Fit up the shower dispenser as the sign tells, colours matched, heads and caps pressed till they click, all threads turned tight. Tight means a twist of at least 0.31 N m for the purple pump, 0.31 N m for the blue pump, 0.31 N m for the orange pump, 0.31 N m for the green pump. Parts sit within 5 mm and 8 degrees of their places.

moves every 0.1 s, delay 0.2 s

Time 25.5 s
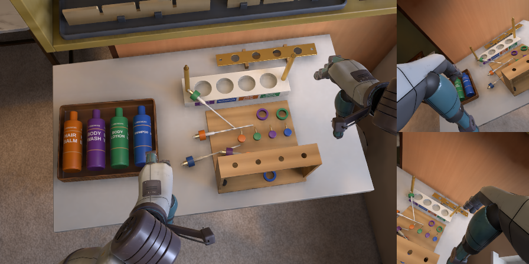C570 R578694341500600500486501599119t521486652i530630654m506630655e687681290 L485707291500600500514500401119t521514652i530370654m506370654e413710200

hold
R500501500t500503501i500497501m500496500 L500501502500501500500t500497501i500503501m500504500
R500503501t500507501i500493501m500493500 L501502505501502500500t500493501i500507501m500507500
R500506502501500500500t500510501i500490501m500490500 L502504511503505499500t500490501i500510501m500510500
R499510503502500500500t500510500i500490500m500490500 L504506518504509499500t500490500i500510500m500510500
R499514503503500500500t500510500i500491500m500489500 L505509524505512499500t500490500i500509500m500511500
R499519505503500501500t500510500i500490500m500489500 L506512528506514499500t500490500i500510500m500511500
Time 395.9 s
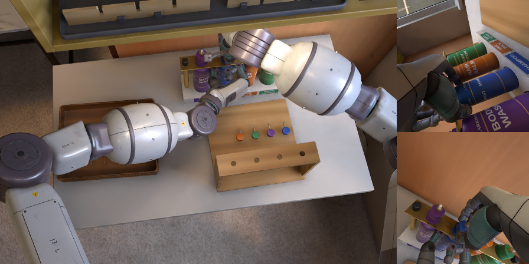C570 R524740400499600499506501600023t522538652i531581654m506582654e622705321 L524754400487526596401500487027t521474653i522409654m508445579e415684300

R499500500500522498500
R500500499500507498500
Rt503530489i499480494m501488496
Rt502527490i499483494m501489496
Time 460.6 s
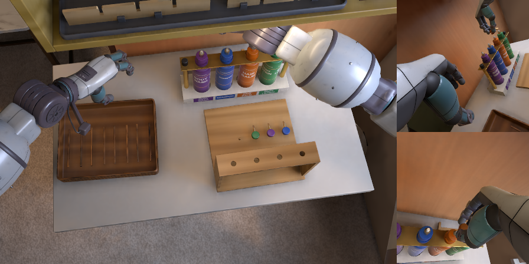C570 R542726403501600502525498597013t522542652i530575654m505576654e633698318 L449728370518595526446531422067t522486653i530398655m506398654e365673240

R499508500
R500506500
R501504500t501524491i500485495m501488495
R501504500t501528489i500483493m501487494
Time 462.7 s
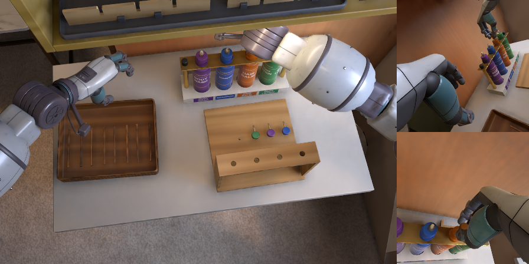C570 R542731403501600502525498597012t523543652i531575653m505576653e633700318 L449728369518595526446531422067t522486653i530398655m506398654e365673240

R500502501499506500500
R500502501500512500500
R500502500500515500500
R500502500500514500500
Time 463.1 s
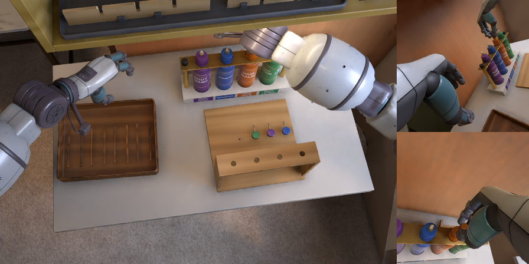C570 R542731403501600501530499595012t522543652i531574653m505576654e630700319 L449728370518595526446531422067t522486653i530398655m506398654e365673240

R500502501499511500500e489498505
R500502501499507500500
R500502501500504500500
hold
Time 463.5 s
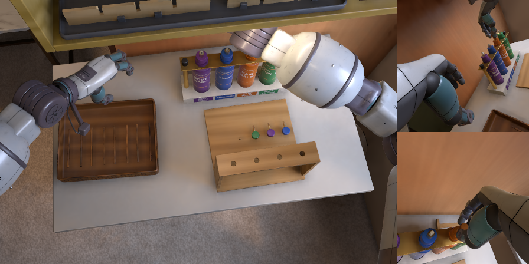C570 R542731403501600500546499589012t522543652i531574653m505577654e626700320 L449728370518595526446531422067t522486653i530398655m506398654e365673240

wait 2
Rt502517495i499490497m501493498
Rt500499500i500499500m500499500
Ri500501500m500501500
hold
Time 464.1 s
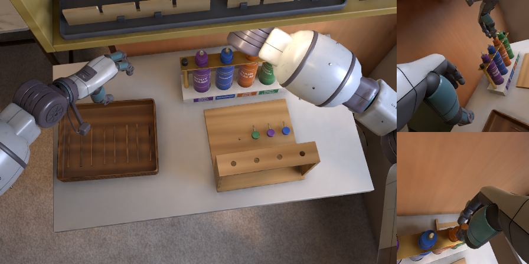C570 R542731403501600501548499588013t522542652i531575654m505577654e626700321 L449728370518595526446531422067t522486653i530398655m506398654e365673240

Rt500501500i500501500m500501500
Rt500500499i500501500m500501500
Rt500496500i500505500m500505500
Rt500492500i499509500m500508500
Rt500492501i499510501
Rt500496501i499504501m501502501
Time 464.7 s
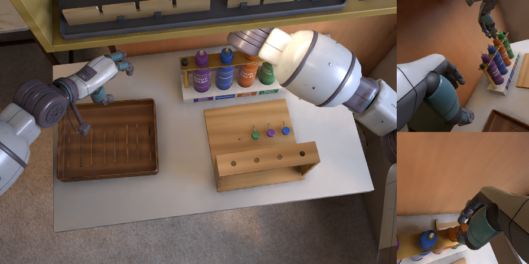C570 R542731403501600501548499588022t521538652i531579654m505581654e626700321 L449728370518595526446531422067t522486653i530398655m506398654e365673240

Ri500499500m501499500
hold
Rm500499500
hold
R500497500
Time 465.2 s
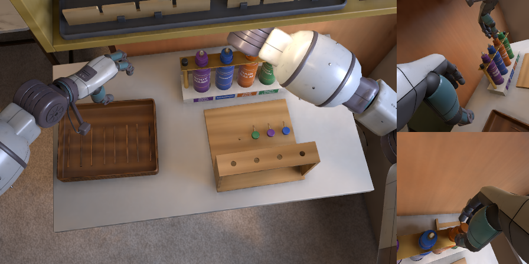C570 R542731403501600501548499588031t521532653i530584654m506584654e626700321 L449728370518595526446531422067t522486653i530398655m506398654e365673240

R500490500
R500482497500496500500
R501478493500490499500
R502480490501485499500
R503487489502482499500
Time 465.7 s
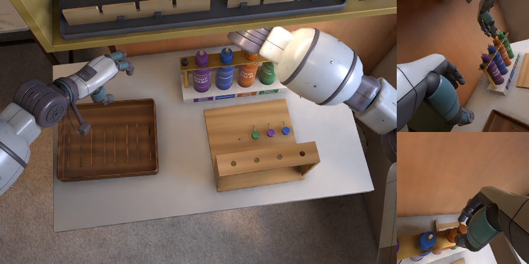C570 R542727402501600501545499590031t521532653i530584654m506584655e628698320 L449728370518595526446531422067t522486653i530398655m506398654e365673240

R503493488502481500500e525496489
R503496487501480500500e527497487
R502496487501480500500e525497487
R502499485501480500500
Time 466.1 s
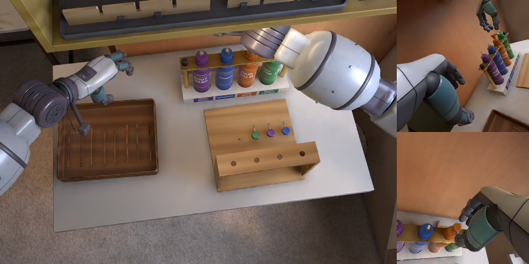C570 R543721398502600504521496598031t521532653i530584654m506584655e637696316 L449728370518595526446531422067t522486653i530398655m506398654e365673240

R502501484501480500500
R503505482501480500500
R503509479501480500500
R503513476500481500500
